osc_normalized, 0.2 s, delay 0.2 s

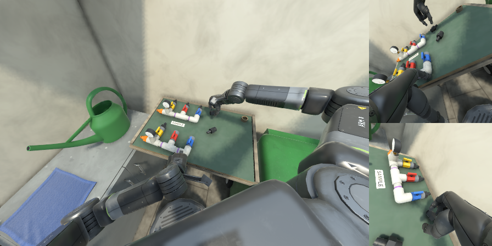R 489 -366 98, 0 1 -100, 100 4 0, 21, tips 15 22 125, 15 72 125, 6 43 74, -10 40 66, -22 39 60. L 257 -89 39, 0 0 -100, -90 44 0, 96, tips 15 12 123, 24 -105 125, 6 -106 125, -10 -40 66, -21 -39 60. Base. Head -20 49. Camera 65 -30 600, 61 -23 -76, -35 -94 0

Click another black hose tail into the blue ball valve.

[0.067, -0.111, 0.001, 0.008, -0.004, -0.120, 0.57, 0.000, 0.000, 0.000, 0.000, 0.000, 0.000, 0.000, 0.000, 0.000, 0.000, 0.000, 0.000, 0.000, 0.000, 0.000, 0.000, 0.000, 0.000, 0.000, 0.000, 0.000, -1.00, 0.000, 0.000, 0.000, 0.000, 0.000, 0.000, 0.000, 0.000, 0.000, 0.000, 0.000, 0.000, 0.000, 0.000, 0.000, 0.000, 0.000, 0.000, 0.000, 0.000]
